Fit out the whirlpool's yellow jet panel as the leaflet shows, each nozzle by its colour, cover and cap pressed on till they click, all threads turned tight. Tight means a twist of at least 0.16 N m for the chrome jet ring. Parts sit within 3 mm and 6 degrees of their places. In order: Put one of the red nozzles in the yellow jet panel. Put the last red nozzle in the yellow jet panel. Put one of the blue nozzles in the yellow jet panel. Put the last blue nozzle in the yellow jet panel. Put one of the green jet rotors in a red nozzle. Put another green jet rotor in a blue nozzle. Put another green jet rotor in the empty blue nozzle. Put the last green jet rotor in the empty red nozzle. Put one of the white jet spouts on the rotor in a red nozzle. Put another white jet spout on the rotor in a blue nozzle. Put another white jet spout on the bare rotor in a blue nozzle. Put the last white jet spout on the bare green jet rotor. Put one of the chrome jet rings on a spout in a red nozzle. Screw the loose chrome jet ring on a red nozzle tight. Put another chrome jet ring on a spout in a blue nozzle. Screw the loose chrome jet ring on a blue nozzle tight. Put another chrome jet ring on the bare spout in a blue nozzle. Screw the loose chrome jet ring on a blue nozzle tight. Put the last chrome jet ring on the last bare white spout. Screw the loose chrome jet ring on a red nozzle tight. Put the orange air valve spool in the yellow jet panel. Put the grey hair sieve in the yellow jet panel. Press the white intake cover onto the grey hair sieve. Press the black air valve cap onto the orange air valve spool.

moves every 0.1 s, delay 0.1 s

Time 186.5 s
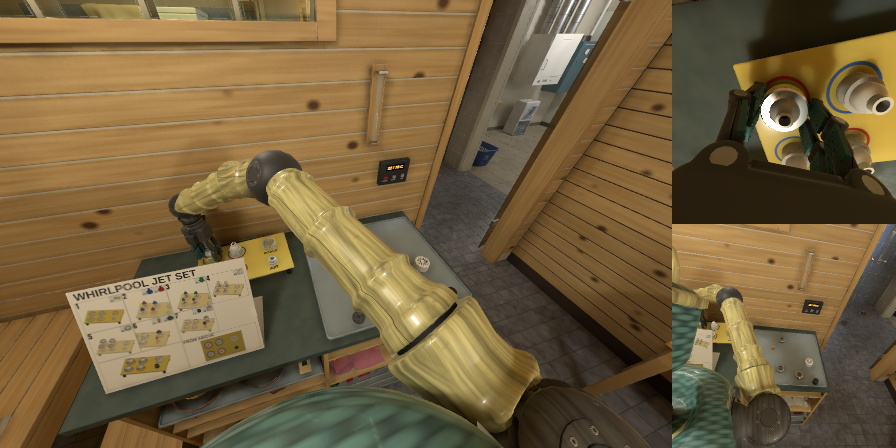C540 R372666402500600500595500470056e467554352 E478540

R500501501500550500500
R500501501500545500500
R500501501500534500500
R500501501500523499500
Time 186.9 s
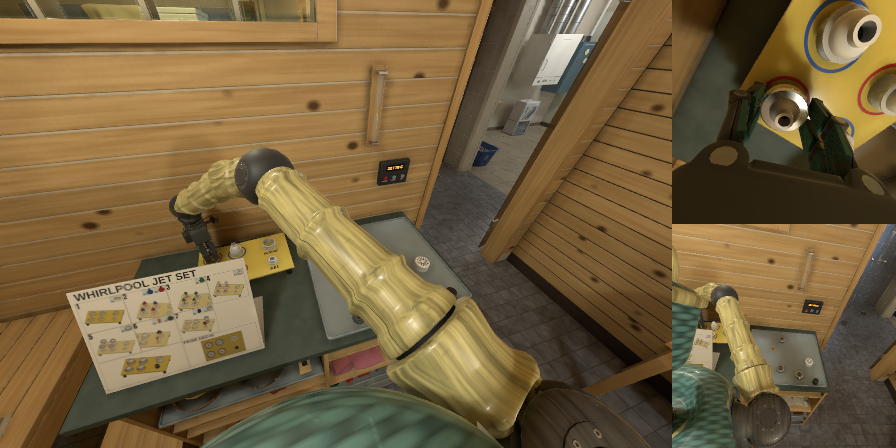C540 R372667402499600500558500418056e464552349 E478540

R500500500500512499500
R500500500500505500500
hold
hold
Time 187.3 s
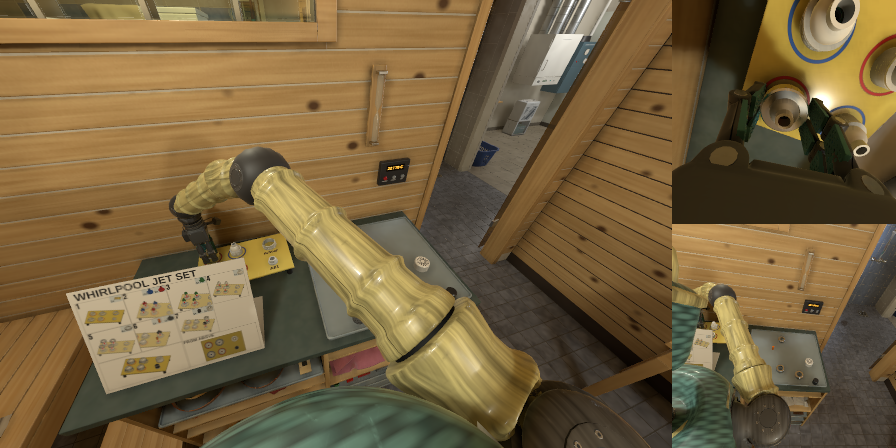C540 R372667402500600500548500412056e463551348 E478540

R500500500500500500511
hold
hold
R500500500
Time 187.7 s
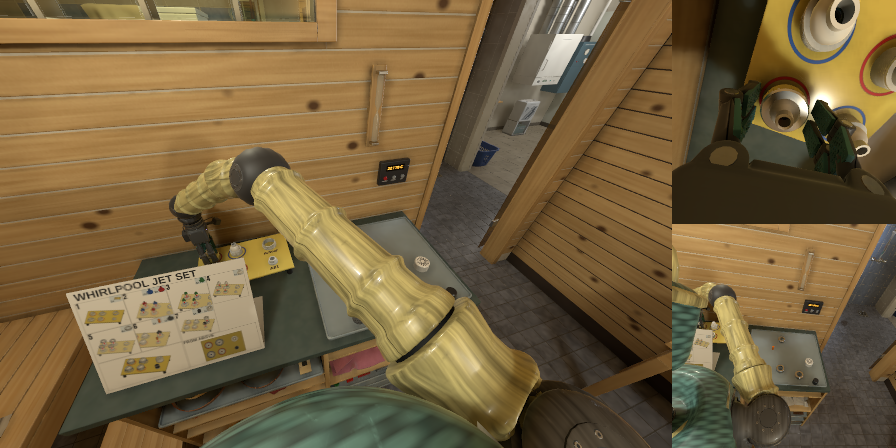C540 R372667402500600500548500412067e463552348 E478540

R500500500500497500500
R500500500500490500500e504502503
R500500500500480500500
R501500500500468500500
